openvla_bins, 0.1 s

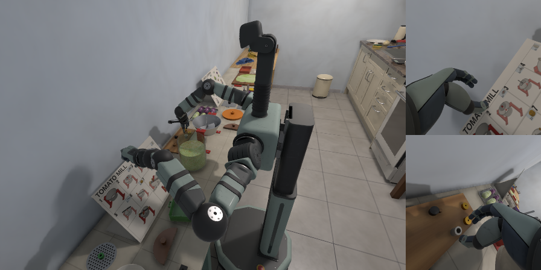R -130 -38 1434, 5 82 58, 9 -58 81, 38, tips 12 14 104, 20 65 105, 5 64 105, -8 34 55. L -293 105 814, -37 55 75, 73 67 -13, 44, tips 13 -11 104, 20 -68 105, 5 -68 105, -8 -34 55. Base. Camera 1629, -5 -82 -57

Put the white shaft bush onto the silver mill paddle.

128 131 130 128 128 128 121 128 128 128 128 128 128 128 128 128 128 128 128 128 128 128 128 128 128 140 128 128 128 128 128 128 128 128 128 128 128 128 128 128 128
